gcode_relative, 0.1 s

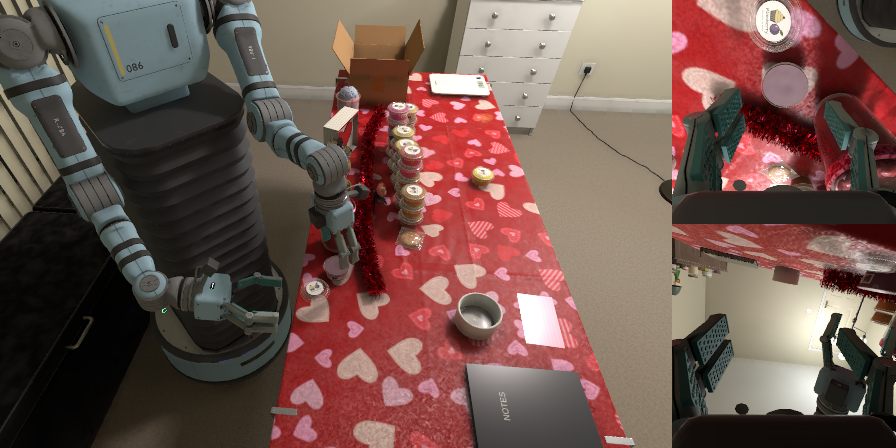R 535 -42 97, 62 76 -16, -78 60 -19, 100. L 502 143 94, 2 8 -100, -99 11 -1, 79. Camera 977 -258 773, -55 46 -70, 64 77 0

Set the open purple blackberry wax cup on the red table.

T2 G91 G1 X-0.2 Y-0.1 Z7.4
